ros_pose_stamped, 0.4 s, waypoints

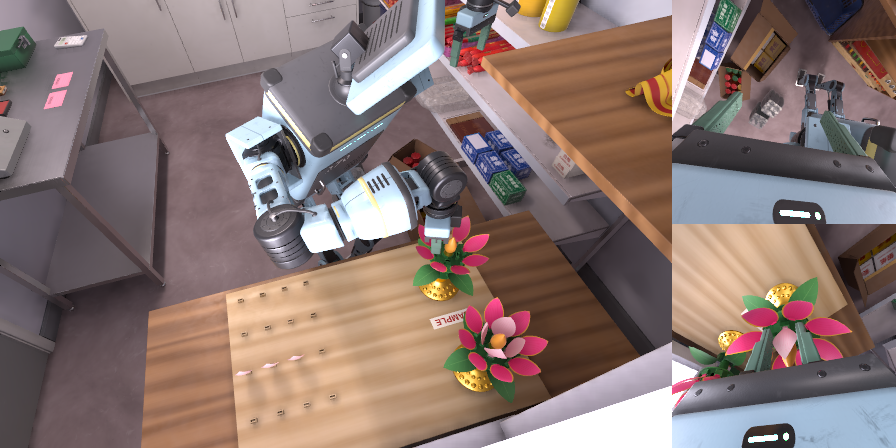R 515 -96 197, 9 6 -99, -59 81 -1, 32. L 213 362 341, 0 0 -100, 0 -100 0, 110. Base. Camera 737 -523 890, -49 34 -81, 65 76 -7
right_pose: {position: {x: 0.5153, y: -0.0963, z: 0.1968}, orientation: {x: -0.311, y: 0.949, z: 0.013, w: 0.054}}
right_gripper: {position: 0.0321}
left_pose: {position: {x: 0.2129, y: 0.3622, z: 0.3409}, orientation: {x: 1.000, y: 0.000, z: 0.000, w: 0.000}}
left_gripper: {position: 0.1100}
base: {forward: 0.0000, left: 0.0000, turn_left: 0.000}

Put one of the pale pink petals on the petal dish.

right_pose: {position: {x: 0.5153, y: -0.0963, z: 0.1988}, orientation: {x: -0.312, y: 0.949, z: 0.013, w: 0.054}}
right_gripper: {position: 0.0461}
left_pose: {position: {x: 0.2132, y: 0.3624, z: 0.3406}, orientation: {x: 1.000, y: 0.000, z: 0.000, w: 0.000}}
base: {forward: 0.0000, left: 0.0007, turn_left: 0.001}
